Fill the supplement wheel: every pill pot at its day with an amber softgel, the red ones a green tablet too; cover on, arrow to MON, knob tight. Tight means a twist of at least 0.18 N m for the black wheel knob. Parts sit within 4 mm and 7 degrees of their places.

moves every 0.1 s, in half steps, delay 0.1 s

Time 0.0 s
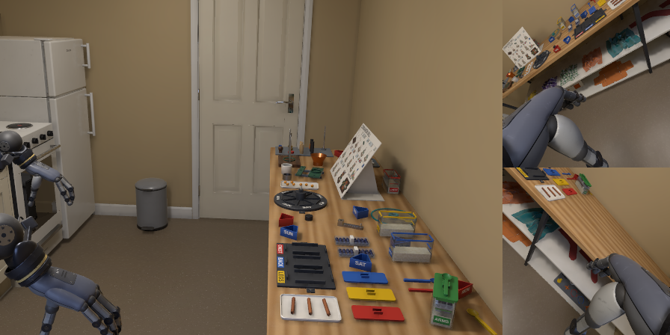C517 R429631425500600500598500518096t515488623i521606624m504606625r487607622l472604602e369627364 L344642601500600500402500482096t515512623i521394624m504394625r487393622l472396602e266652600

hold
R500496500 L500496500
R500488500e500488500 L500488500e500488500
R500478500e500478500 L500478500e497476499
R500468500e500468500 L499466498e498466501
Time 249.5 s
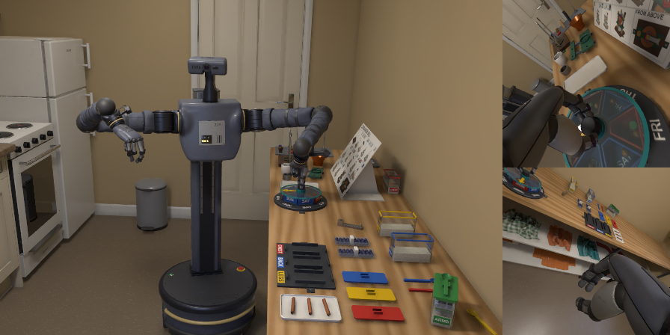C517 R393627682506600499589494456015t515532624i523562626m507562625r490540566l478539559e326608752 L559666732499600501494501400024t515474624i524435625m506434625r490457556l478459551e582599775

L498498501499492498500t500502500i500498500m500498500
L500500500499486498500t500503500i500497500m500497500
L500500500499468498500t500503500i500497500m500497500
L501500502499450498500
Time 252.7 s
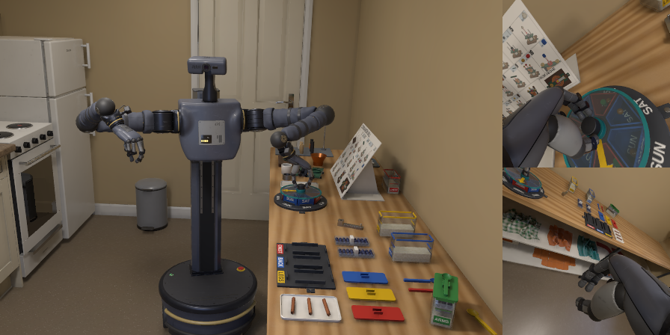C517 R393627682506600499589494456015t515532624i523562626m507562625r490540566l478539559e326608752 L559666732500600499402500480033t515477624i524429626m506430625r490460566l479461559e587600785

L500500500502478499500
hold
L500500500501500502500
L500500500
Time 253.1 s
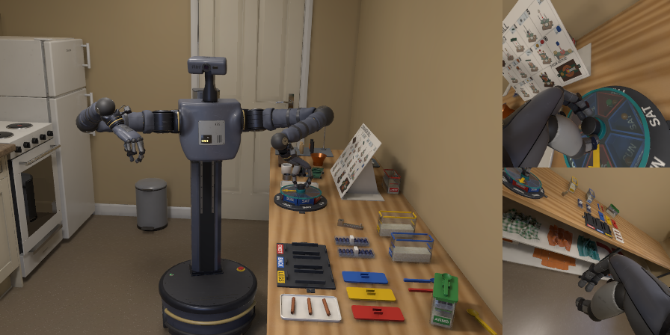C517 R393627682506600499589494456015t515532624i523562626m507562625r490540566l478539559e326608752 L559666732501600500406501465033t515477624i524429626m506430625r490460566l479461559e585600780

Lt500495500i500506500m500505500
L500500500500502500500
L500500500500504500500i500506500m500505500
L501500502500504500500t500499500i500502500m500501500
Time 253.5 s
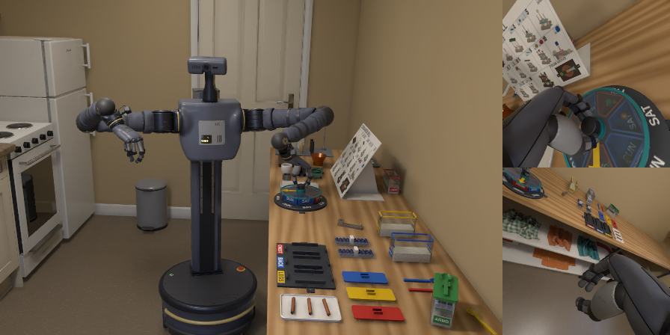C517 R393627682506600499589494456015t515532624i523562626m507562625r490540566l478539559e326608752 L559666731500600500406500466027t515475625i524433626m506433626r490460566l479461559e585600781

L501500502500508500500t500493499i500503499m500503499r500500499l500499499
L498500501500512500500t501488497i499506498m500505498r500500497l501499498
L498500501500524500500t501484496i499507498m500507497l501500497
L500498500500542500500t500486496r500500497l501500497e511494528
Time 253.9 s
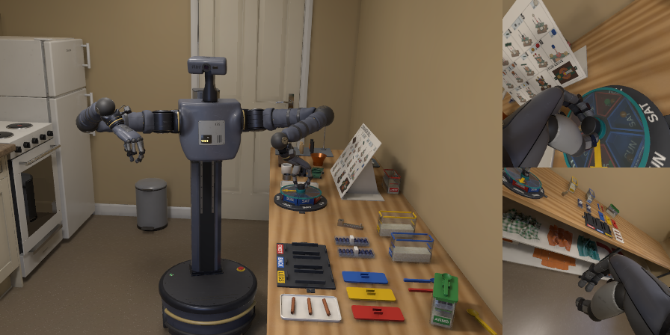C517 R393627682506600499589494456015t515532624i523562626m507562625r490540566l478539559e326608752 L558666732500600500404500473025t516473624i524434626m506433626r490460564l479461558e585600782

L500498500500562500500t500486496i499509498m500508497r500500497
L500498500498584501500r500500497l500500498
L500498500498598501500r500500497l500500498
L501498502500602500500
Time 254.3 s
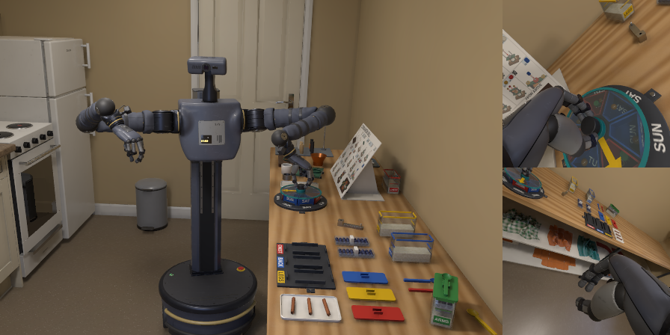C517 R393627682506600499589494456015t515532624i523562626m507562625r490540566l478539559e326608752 L559666731500600500403500525024t515473624i524434626m506434625r491460560l479461555e589601791

L501498502500602500500t501485496r500499497l500499498
L500498500500604500500
L498498501500600500500
L500498500498594501500m500507498r499499499l500499499
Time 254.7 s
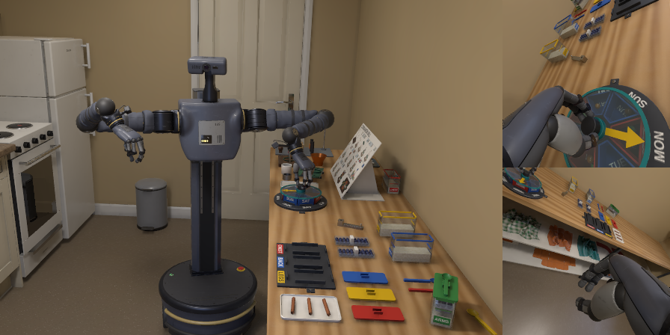C517 R393627682506600499589494456015t515532624i523562626m507562625r490540566l478539559e326608752 L559666732500600501448499585024t515474624i524435626m506434625r491459557l479460552e592610816

L500498500498590501500
L500498500498586501500
L500498500501584502500r500499499l500499499e494510517
L500498500501584502500
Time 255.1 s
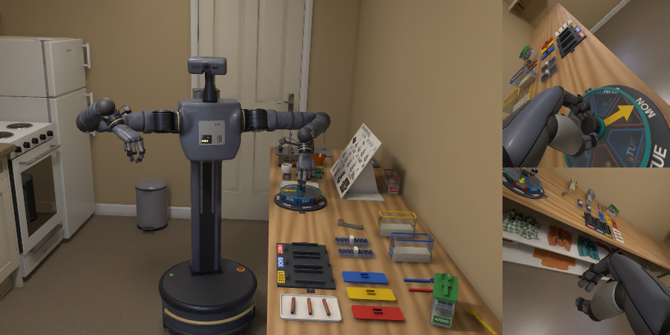C517 R393627682506600499589494456015t515532624i523562626m507562625r490540566l478539559e326608752 L559666732500600500511500599024t515473624i524435626m506434625r490459557l478459552e590616830

L500500500500584500500
L500500500500588500500
L500498500500594500500
L500500500500598500500
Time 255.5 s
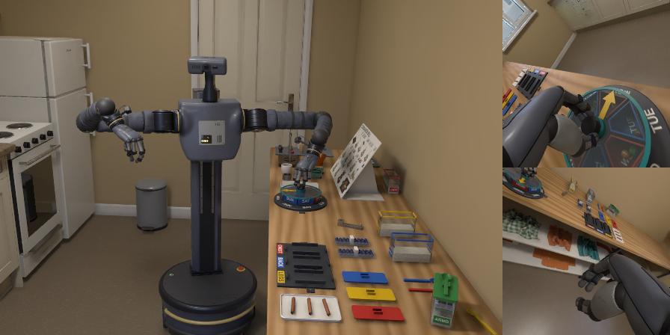C517 R393627682506600499589494456015t515532624i523562626m507562625r490540566l478539559e326608752 L559666732500600500569500573024t516473624i524435626m506434626r490458556l478458551e591614826

L500500500500600500500e503460418
L500498500500604500500
L500498500500604500500
L498500501500604500500e486474401
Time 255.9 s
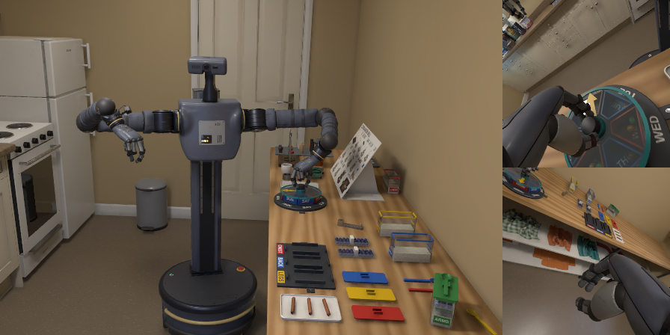C517 R393627682506600499589494456015t515532624i523562626m507562625r490540566l478539559e326608752 L559666732500600500600500506024t516473624i524434626m506434626r490458556l478458551e592607809

L500500500500604500500
L500498500501604497500e476476413
L498498501501604497500
L500500500501604497500
